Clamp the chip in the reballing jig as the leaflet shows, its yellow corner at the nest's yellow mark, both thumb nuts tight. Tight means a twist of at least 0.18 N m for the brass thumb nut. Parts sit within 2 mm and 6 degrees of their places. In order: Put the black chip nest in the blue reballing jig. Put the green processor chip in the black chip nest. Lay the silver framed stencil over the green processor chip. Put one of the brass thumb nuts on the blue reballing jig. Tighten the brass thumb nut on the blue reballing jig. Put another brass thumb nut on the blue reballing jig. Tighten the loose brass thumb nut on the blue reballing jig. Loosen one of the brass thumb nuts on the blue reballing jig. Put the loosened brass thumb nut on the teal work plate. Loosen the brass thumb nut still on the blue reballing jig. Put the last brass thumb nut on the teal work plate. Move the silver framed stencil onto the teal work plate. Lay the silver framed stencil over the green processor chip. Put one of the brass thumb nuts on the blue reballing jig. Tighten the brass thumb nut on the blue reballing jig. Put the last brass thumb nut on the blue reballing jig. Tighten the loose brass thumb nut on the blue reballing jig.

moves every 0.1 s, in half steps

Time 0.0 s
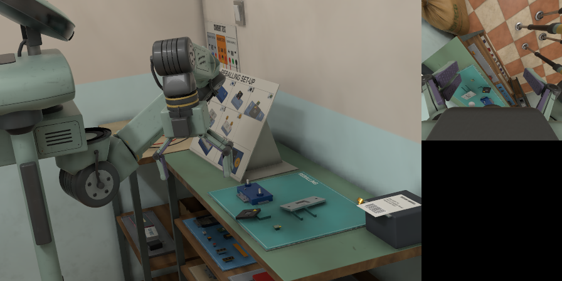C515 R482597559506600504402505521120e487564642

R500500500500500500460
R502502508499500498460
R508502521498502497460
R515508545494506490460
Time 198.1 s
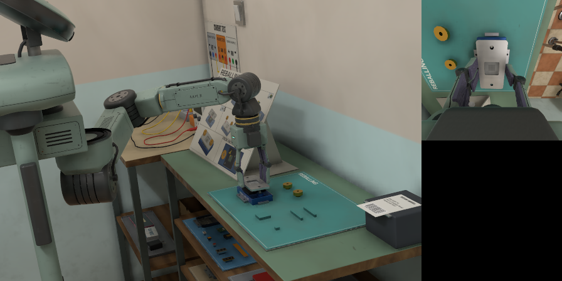C515 R513637658500600500405500470054e430589692

R500488500
R500492500
R500496500
hold
hold
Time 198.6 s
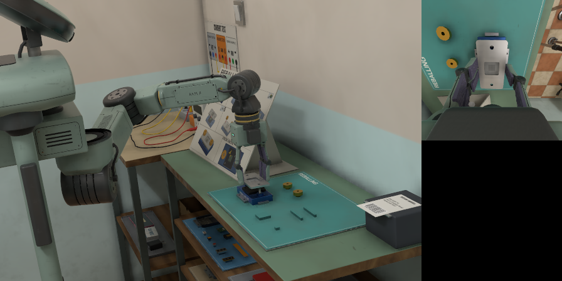C515 R513635658500600500405500470054e430587691

R500496500
R502492496
R516486479
R530482457
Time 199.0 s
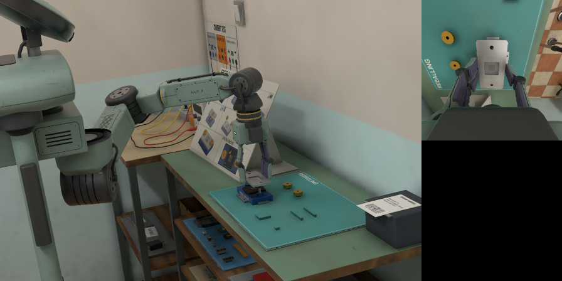C515 R515633655500600500405500470054e432587691

R548490432e568480481
R561500415e586480472
R568508406
R568514404
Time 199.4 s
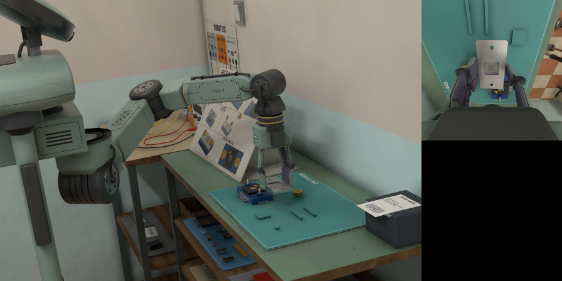C515 R528633637499600500405499470054e450583685

R563520411e588502460
R557524420e576502459
R543528439501498497500e556508469
R529530459e537514480
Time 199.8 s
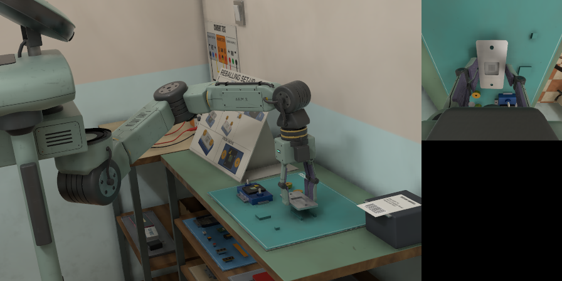C515 R539639622500600501405500469054e467584676

R515524482499500498500e516512493
R504516495e504508500
R500510500e498506504
R500508500e498502501
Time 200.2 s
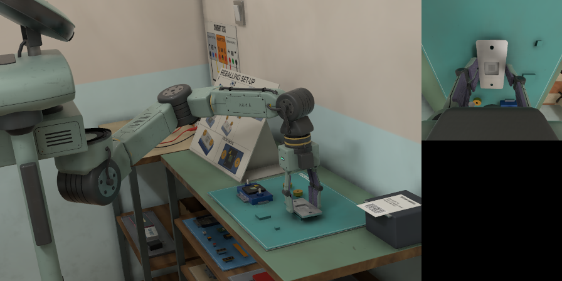C515 R540642620500600500405500469054e469586675

hold
hold
hold
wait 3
R500504500
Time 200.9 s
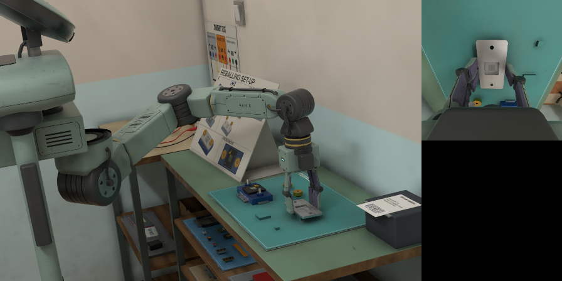C515 R540643620500600500405500469054e469586675

R500508500
R500508500
R500506500500500500510
R498502501500500500508
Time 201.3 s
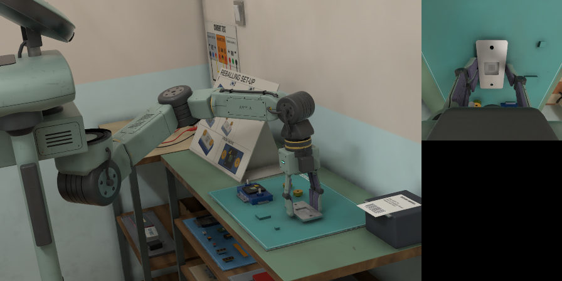C515 R540644620500600500405500469058e469587675

hold
R500500500
hold
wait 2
R500486500
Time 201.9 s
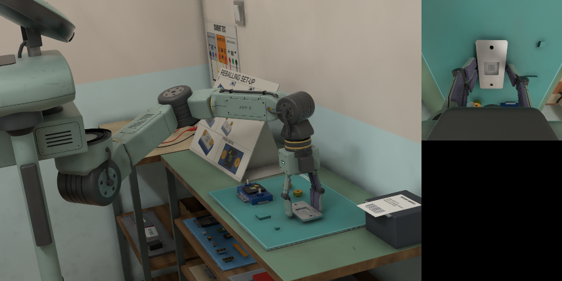C515 R540644620500600500405500469062e469587675

R498472504500496500467
R489466516500482500500
R478468529500464500500
R464474545500446500500e451472522
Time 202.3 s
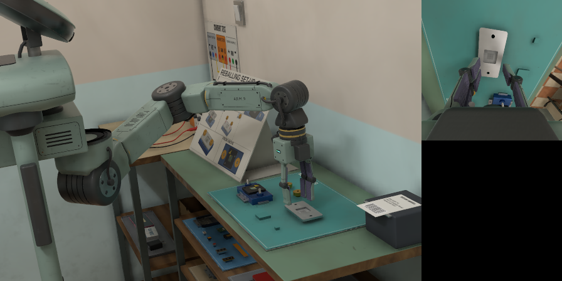C515 R537637624500600500412500452041e465584677

R455478557500432500500e435468527
R450480565500422500500e426470528
R448484566498420501500e424474524
R447488567498420501500e425486523
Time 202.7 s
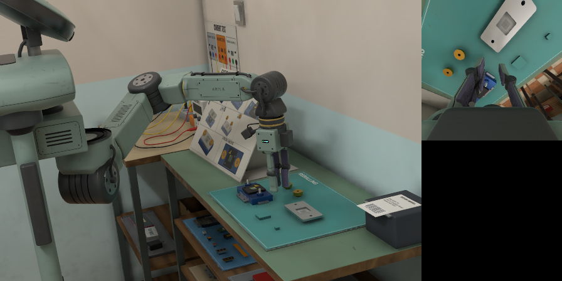C515 R526633638501600500453500412029e450578683

R448492566501422502500e434510525
R449494567501420502500
R452496564500422500500
R458500555500432500500
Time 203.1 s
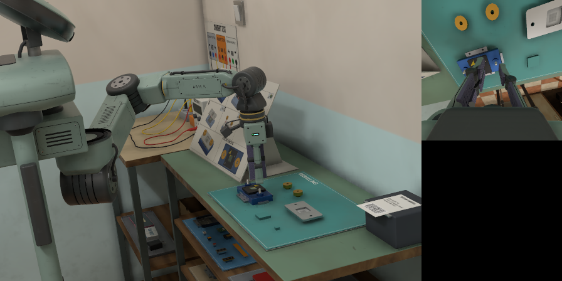C515 R517632651501600500502500400029e434578688

R466506544499448503500e453486503
R478510529499466503500
R487510517500480500500
hold
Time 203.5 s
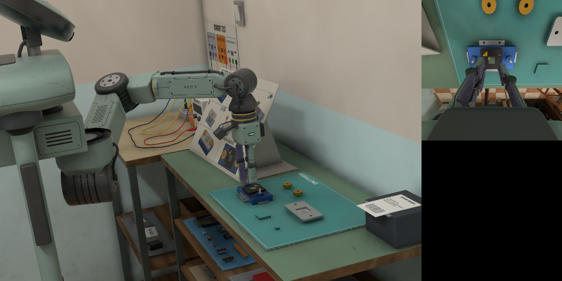C515 R511634658500600500531500405029e426577688

hold
hold
hold
hold
R495496503500500500485
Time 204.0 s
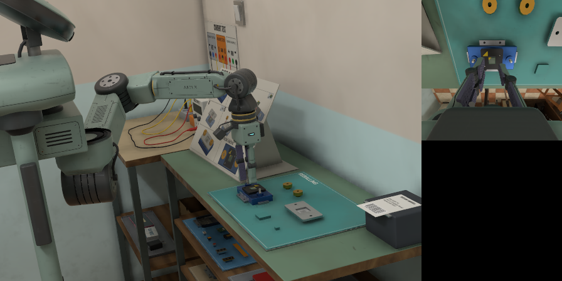C515 R511634658500600500531500405029e426577688

R489494504
R482500509
R478510511
R485520506
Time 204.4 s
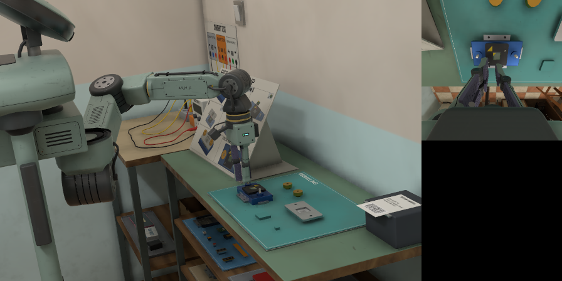C515 R508634659500600500531500405014e422577689

R495524503
R498520501
R500512500
R500506500
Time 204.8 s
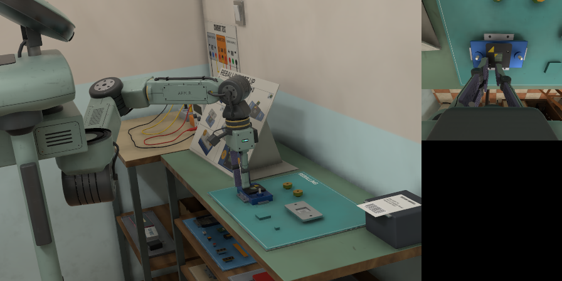C515 R507638660500600500531500405014e421580690

hold
hold
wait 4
R500504500
R500506500
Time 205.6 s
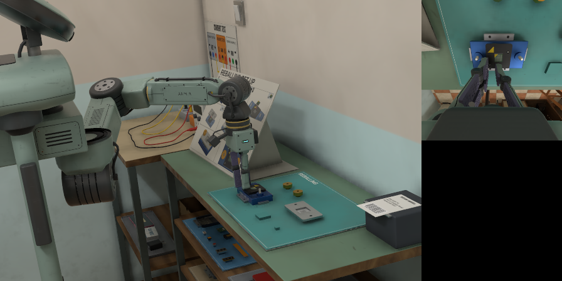C515 R507639660500600500531500405014e422580690

R500506500
R500506500
hold
R500500500
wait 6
R503500501
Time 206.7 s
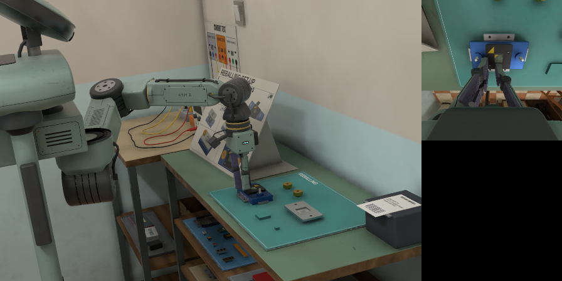C515 R507640660500600500531500405014e422580690

R504500500
R505500501
R504500502
R504500502
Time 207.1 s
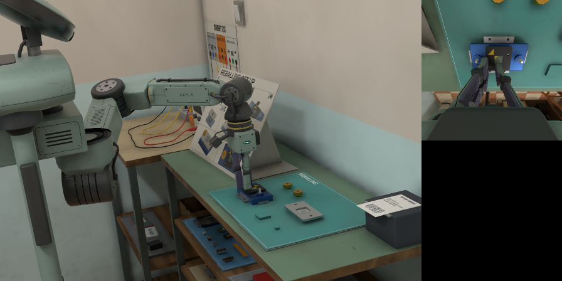C515 R508640660500600500531500405014e423581690

R505500501
hold
hold
R497494499
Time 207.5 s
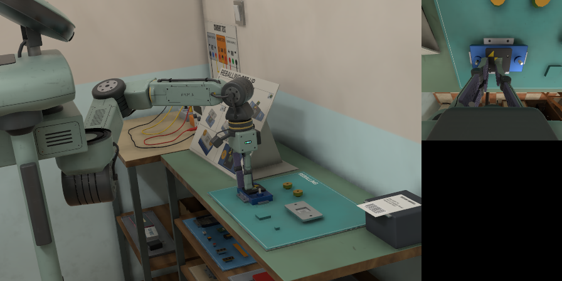C515 R509639660500600500531500405014e423581690

R496488498501500502506
R496482498
R502480499500500500514
R520486495
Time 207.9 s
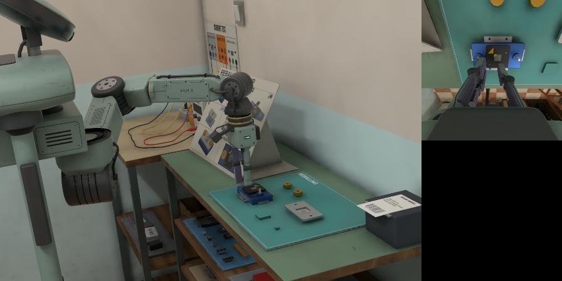C515 R508636660500600500531500405024e423579689

R535492488
R526498489
hold
R500500500
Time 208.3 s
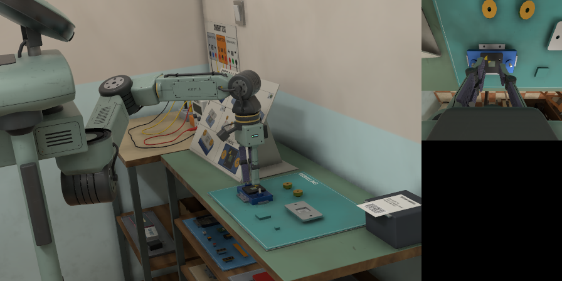C515 R513635658499600500531500405029e429579689

hold
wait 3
R500496500
R502490499502502496539
R508484493513510478500
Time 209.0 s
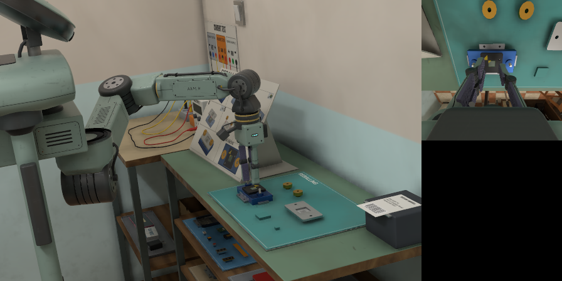C515 R513634658501600501531500405029e428578689

R516478484525520460500e461516509
R527480475538532443500e452528513
R535484465547544435500e451522508
R542488449550558443500e472512503
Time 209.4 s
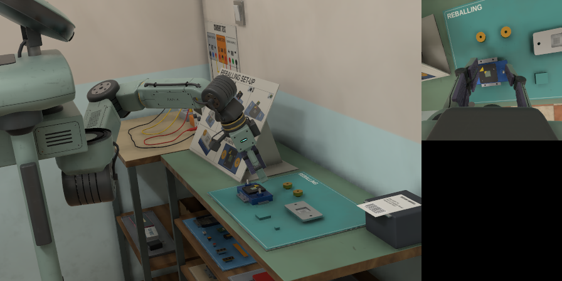C515 R518631654534592518515514402055e419582690

R548492436550566459500e503504501
R553502429546570484500e539488495
R555508421543574505500e565474487
R554512423538572521500e587494490
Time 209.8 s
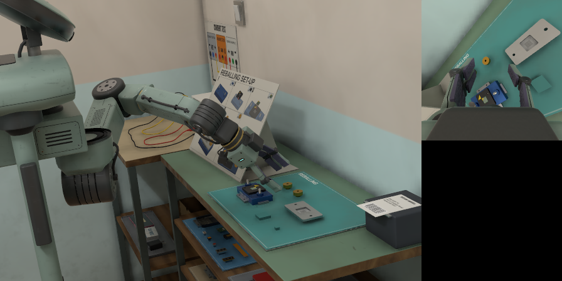C515 R530630638564574520468550419068e426579689

R549518429531570537500e600502485
R541526440519562559500e613492470
R534526447508556577500
R521522457499544577500
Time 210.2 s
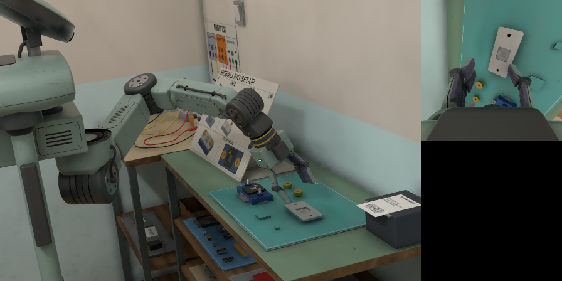C515 R539635625537593507419536453068e450578683

R512520470493532567500
R508518482494520548500
R504516491497512527500
R500510496499504510500e517502490
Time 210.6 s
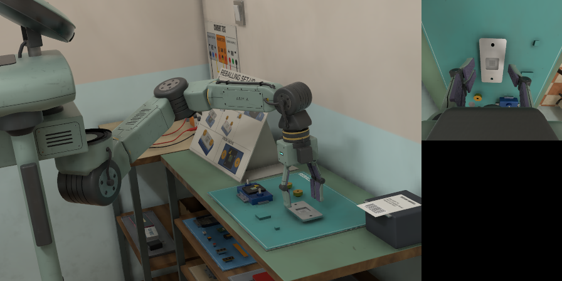C515 R540639620501600500405501468068e468582674

Re502494496
hold
hold
hold
R501502502
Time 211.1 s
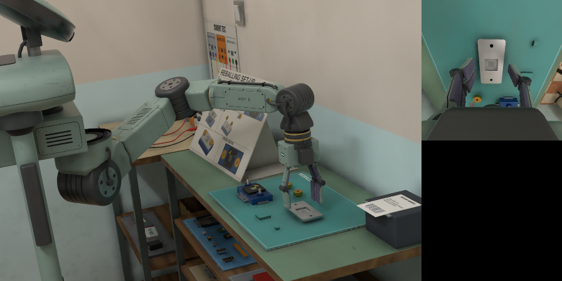C515 R540639620500600500405500468068e468581674

R501506502
R500510500
R500512500
R500512500
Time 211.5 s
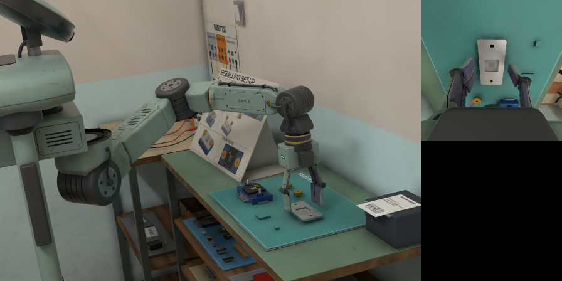C515 R540641620500600500405500468068e468582674

R500512500
R500512500
R500512500
R500510500
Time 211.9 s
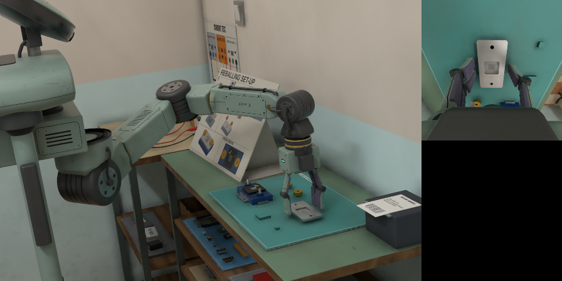C515 R540644620500600500405500468068e468584675

R500506500
hold
R500500500500502500482
hold
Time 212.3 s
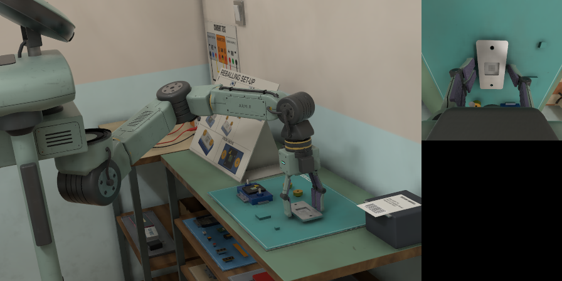C515 R540644620500600500405500468068e468584675

hold
hold
hold
hold
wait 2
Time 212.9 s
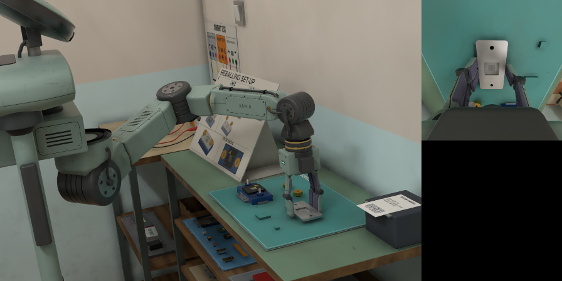C515 R540644620500600500405500469054e468584675

R500484500
R498468504
R486460520e481476504
R471462538
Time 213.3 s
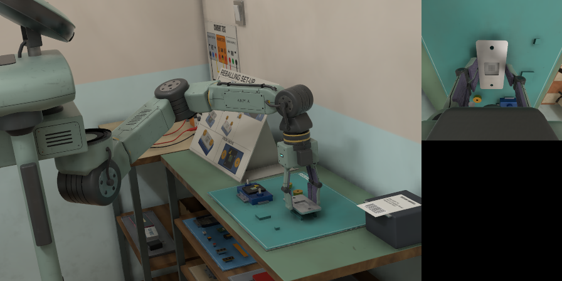C515 R539639622500600500405500469054e466582675

R455468562
R443474580e421492540
R436480592e410494540
R432484594501500502500e408500536
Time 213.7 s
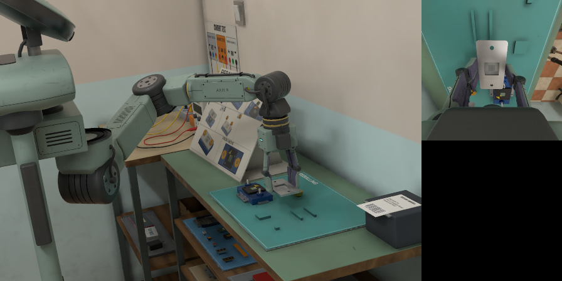C515 R528633638501600500405501469054e450579684

R437492589e413508531
R441498581e421510524
R457508561e442512516
R468514544e458512511
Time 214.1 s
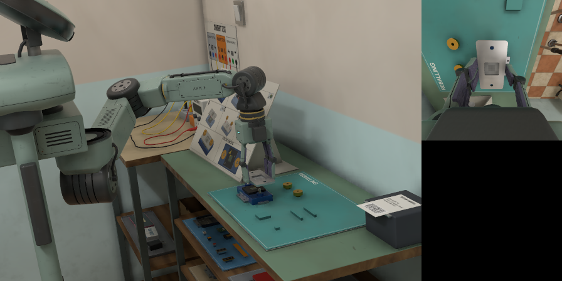C515 R517632654500600500405500469054e433582689

R484514521e481506504
R495510508
hold
R502502499
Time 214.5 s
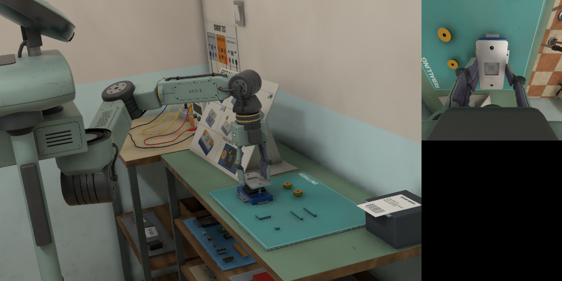C515 R514635658500600500405500469054e430583690

hold
hold
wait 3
R498500501
R498504504
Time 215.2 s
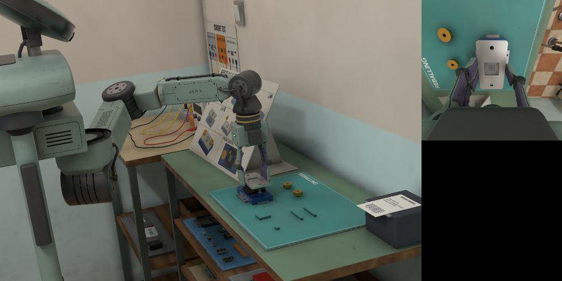C515 R514635658500600500405500469054e430583690

R496508505
R498510504
R500510500
R500510500
